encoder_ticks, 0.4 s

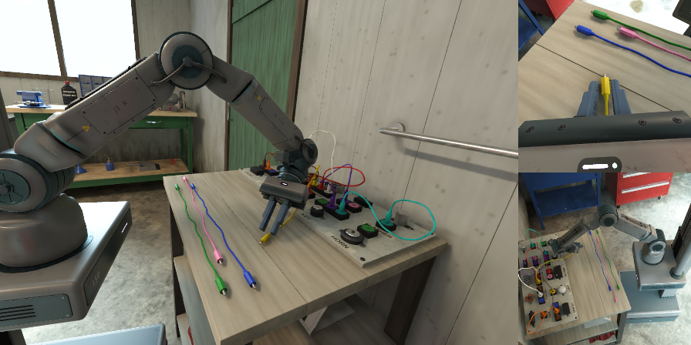R joints 0 47 7 83 -34 92 -28, 538 -74 31, -51 -55 -66, -73 68 0, 18. Torso joints 387. Base. Camera 386 -521 318, 24 92 -31, 97 -23 7
2045,2578,2125,2995,1665,3097,1726,18,387,0,0,2048

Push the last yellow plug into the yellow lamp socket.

2047,2589,2121,3013,1660,3072,1735,18,387,0,0,2048
